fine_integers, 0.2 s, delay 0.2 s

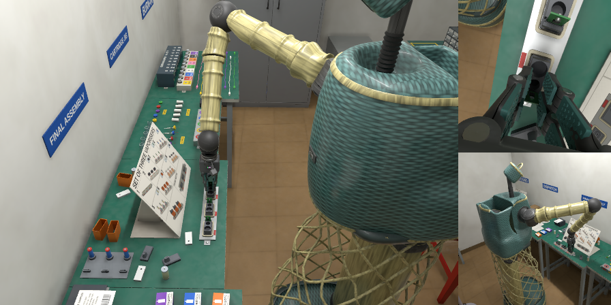R 486 -353 60, 0 0 -100, 99 -12 0, 19. Base. Camera 536 809 1104, -9 -79 -60, -99 11 0
48610,-35297,5962,23546,20798,-41,1867,0,0,0

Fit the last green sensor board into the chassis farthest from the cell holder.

48536,-35298,5925,23541,20795,-38,3186,6,0,3
